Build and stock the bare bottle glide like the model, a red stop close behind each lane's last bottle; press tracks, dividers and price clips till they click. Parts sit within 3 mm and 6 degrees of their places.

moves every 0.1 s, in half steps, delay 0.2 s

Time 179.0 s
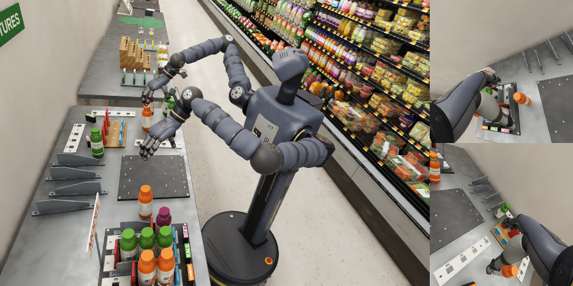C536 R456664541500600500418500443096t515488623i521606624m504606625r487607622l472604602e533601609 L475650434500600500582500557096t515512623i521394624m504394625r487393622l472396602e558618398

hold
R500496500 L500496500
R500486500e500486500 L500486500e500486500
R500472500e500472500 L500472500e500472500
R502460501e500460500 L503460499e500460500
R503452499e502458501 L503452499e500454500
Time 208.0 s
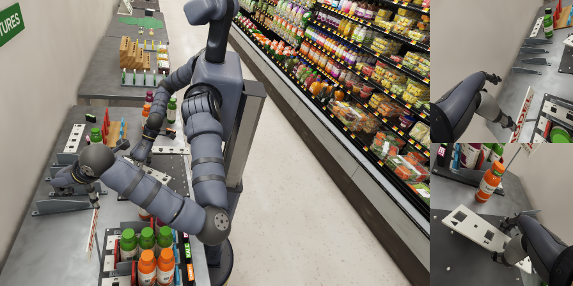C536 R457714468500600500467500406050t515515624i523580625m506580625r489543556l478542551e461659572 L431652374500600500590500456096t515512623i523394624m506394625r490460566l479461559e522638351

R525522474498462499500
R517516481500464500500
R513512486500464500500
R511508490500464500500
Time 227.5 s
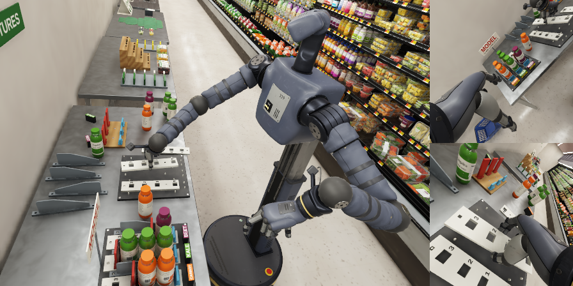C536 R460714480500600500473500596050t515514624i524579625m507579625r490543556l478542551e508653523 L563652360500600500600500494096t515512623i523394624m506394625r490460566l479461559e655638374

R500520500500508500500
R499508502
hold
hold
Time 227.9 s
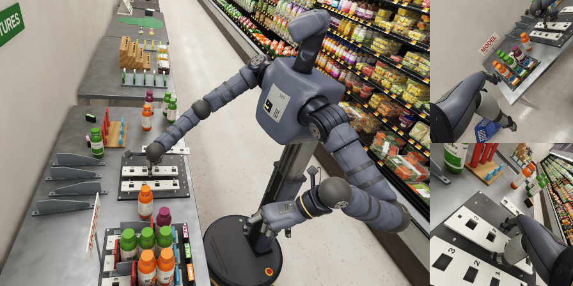C536 R460720480500600500480500598050t515514624i524579625m507579625r490543556l478542551e510653519 L563652360500600500600500494096t515512623i523394624m506394625r490460566l479461559e655638374

R500502500498500499500
R500504500499500497500
R499508502
R500508500
R502512501
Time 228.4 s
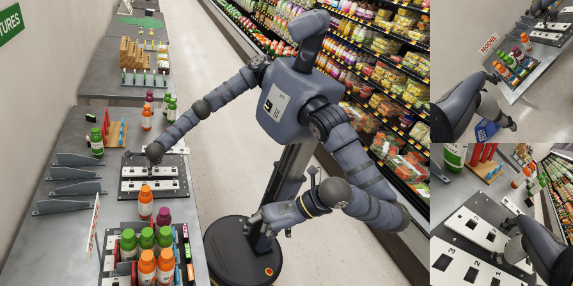C536 R460721480501600500480500598050t515514624i524579625m507579625r490543556l478542551e510653518 L563652360500600500600500494096t515512623i523394624m506394625r490460566l479461559e655638374

R502512501
R499512502
R500512500
hold
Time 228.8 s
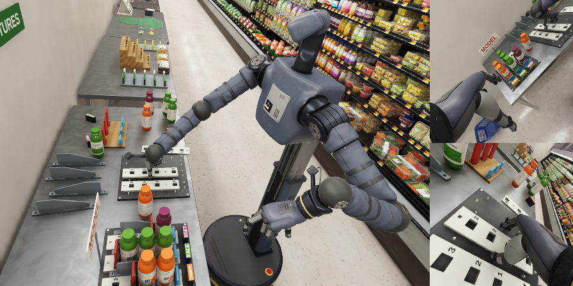C536 R460723480501600500480500598050t515514624i524579625m507579625r490543556l478542551e511654517 L563652360500600500600500494096t515512623i523394624m506394625r490460566l479461559e655638374

R500502500
hold
hold
R500504500t501515498i499493499m499493499
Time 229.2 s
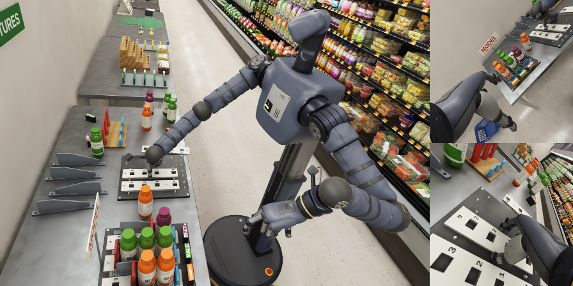C536 R460724480501600500480500598051t515513624i524579625m506579625r490543556l478542551e511654517 L563652360500600500600500494096t515512623i523394624m506394625r490460566l479461559e655638374

Rt500499500i500499500m500499500
Rt500498500i500502500m500501500
R500504500t500498500i500503500m500503500
Rt500497500i500504500m500504500
Rt500494500i500506500m500506500r500499502l500499501
R499492502t500496500i500506500m500506500r500498504l500500503
R501482503t500499500i500506500m500506500r500499503l500499503
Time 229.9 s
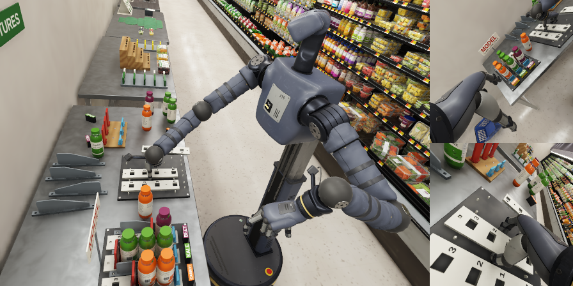C536 R460725480501600500480500598057t515510624i524582625m507582625r490543556l478542551e511654516 L563652360500600500600500494096t515512623i523394624m506394625r490460566l479461559e655638374

R504480502i499500500m500501500r500499506l501498506
R504486500499500502500m500498500
R504492500t500501500i500497500r500499505l500500503
Rr500500502l500500502
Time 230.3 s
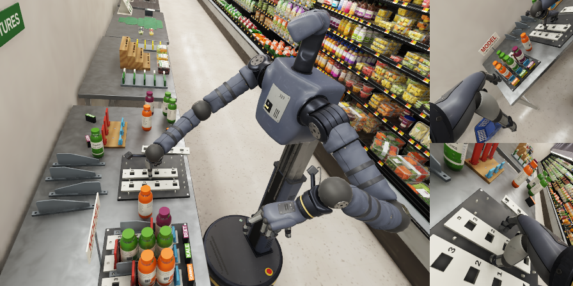C536 R460722480501600500480500598065t515507624i524587625m507588625r490541562l478540556e510654519 L563652360500600500600500494096t515512623i523394624m506394625r490460566l479461559e655638374

Rr500500502
hold
Rt500504500i500496500m500496500l501500501
Rt500512500i500488500m500488500
R500500500i500488500m500488500
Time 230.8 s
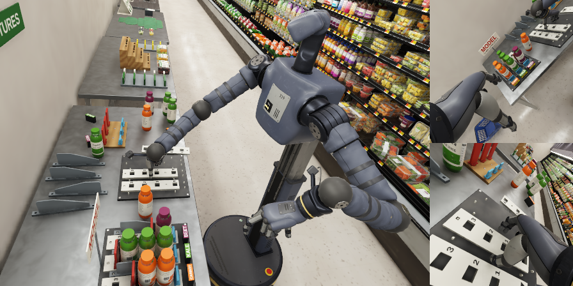C536 R461721480500600500480500598062t515508624i524585625m507585625r490540566l478539559e510654519 L563652360500600500600500494096t515512623i523394624m506394625r490460566l479461559e655638374

R498502499t500511500i500488500m500488500
Rt500508500i500494500m500495500
Rt500503500i500496500m500496500
Rt500503500m500498500
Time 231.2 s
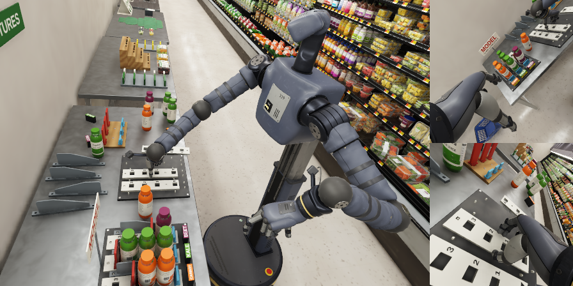C536 R461721480500600500480500598036t515521625i524571626m507571625r490540566l479539560e510654519 L563652360500600500600500494096t515512623i523394624m506394625r490460566l479461559e655638374

R499502502t500506499i499495499m500495499r500500499l500500499
Rt500502500i500499500m500499500r500499500l500499500
R500510500r500499500l500499500
R500516500r500500501
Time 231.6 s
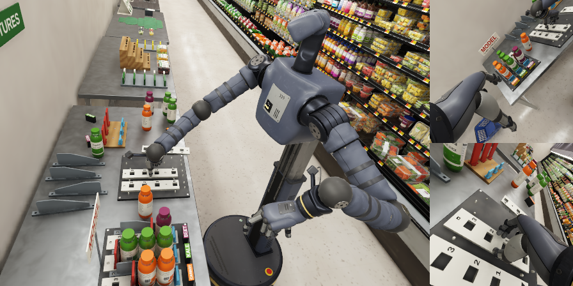C536 R460721480500600500480500598026t515526624i524567625m507567625r490540566l479539559e510654519 L563652360500600500600500494096t515512623i523394624m506394625r490460566l479461559e655638374

R502522501l500501500
R502528501t500498500i500501500l500501500
R502530501501500498500
Rt500497500i500501500
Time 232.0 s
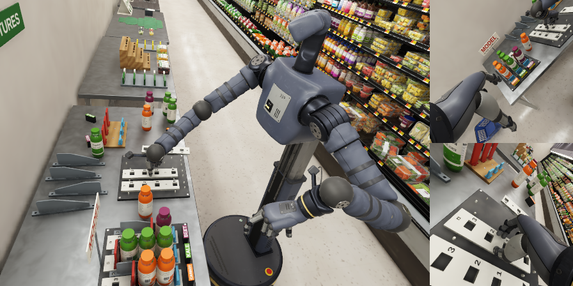C536 R460722480499600500480500598026t515527624i524567625m507568625r490540567l479539560e511654518 L563652360500600500600500494096t515512623i523394624m506394625r490460566l479461559e655638374

Rt500497501
Rr500500499
Rt500500501i500500501m500499500 Lt500496501i500507501m500504500
R501526503t500499500i500501500m500501500 L491500496500504500500t500488501i500515501m500512500
R501524503t500495501i500503501m500503501 L488502492500506500500i501514501m500512500
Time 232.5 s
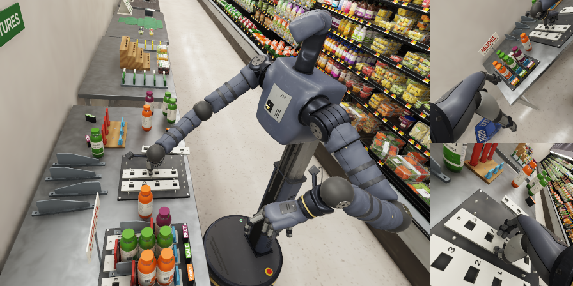C536 R460722480499600500480500598026t515527623i524568625m506569625r490540566l478539560e511654517 L564652361500600500600500494096t515512623i523395624m506394625r490460566l479461559e655638374

R501512503502494496500t500493501i500505501m500505501 L483514494t500487500i501511500m500512500
R502498505502486496500t500492501i500505501m500505501 L481522498t500488500i500511500m500512500
R503486512499476497500t500491501i500506500m500505500 L487516501t500487500i500511500m500512500
R504474520498468499500i501504500m500502500 L495504502t500487500i500511500m500512500
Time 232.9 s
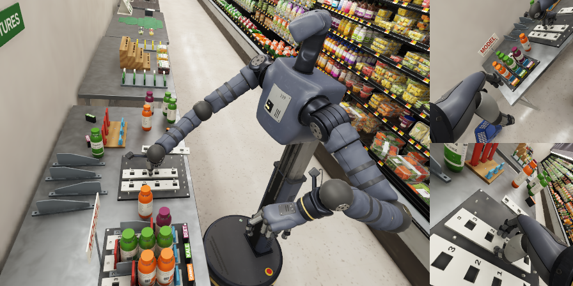C536 R460722480500600500477500597029t515526624i523569625m506571625r490540566l478539560e510655520 L562654359500600500600500492072t515497624i524412626m506408625r490460566l479461559e654638374

R507464527500464500500t500499500i500501500e484498574 Lt500488500i500512500m500512500
R509460535500462500500t500501500m500499500e484492580 Lt500490500i500511500m500512500
R508458545501462498500i500499500e485488592 Lt500491500i500506500m500505500
R510456555501462498500 Lt500498500i500503500m501505500
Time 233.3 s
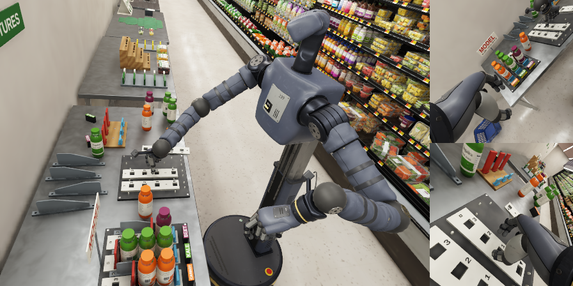C536 R461716484500600500455500589040t515519624i524574626m506574625r490540566l478539560e508655535 L560655360500600500600500492042t515482624i524427626m506424625r490460566l479461559e654638373

R512454560500462500500 Lt500497500
R515452564500462500500 Li500503499m500502499
R517452560501462498500 L502500501t501488497i499507498m499506498r500500498l500500498
R518452558501464498500 Lt500497500i500501500m500502500r500500499l500501500
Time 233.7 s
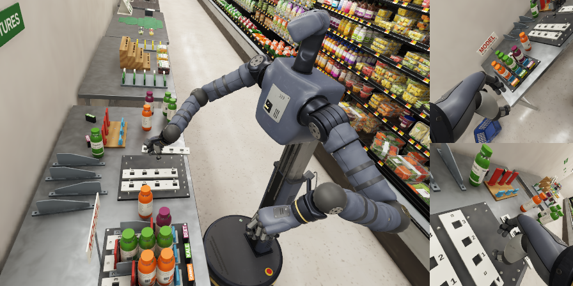C536 R464707496500600500432500573039t515520624i524574626m506573625r490540566l478539560e506651557 L560655359500600500600500492031t515477624i524431626m507430625r490460566l479461559e654638373

R516452553500464500500 Lt500492498i500503499m500505499r500500498l500500499
R514454552500462500500 Lt499505501i500496501m500498501r500500501l500500501
R514456552501462498500e516446586
R516456551501462498500e521440584 Lm500497501
